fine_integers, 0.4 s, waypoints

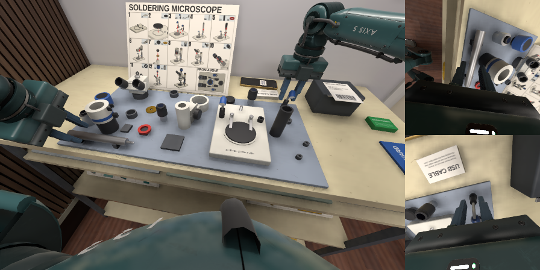R 602 -188 905, 0 0 -100, -2 -100 0, 28. L 318 356 923, 42 0 -91, 91 -1 42, 30. Base. Head 10 46. Camera 109 14 1185, 68 12 -72, 17 -99 0
60172,-18839,90457,31413,-252,43,2760,31763,35553,92271,19929,19691,4392,2983,0,0,0,1729,8019

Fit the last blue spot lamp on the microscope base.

59978,-18883,88927,31414,-256,38,2760,31762,35552,92272,19929,19691,4392,2983,-6,0,0,1706,8012
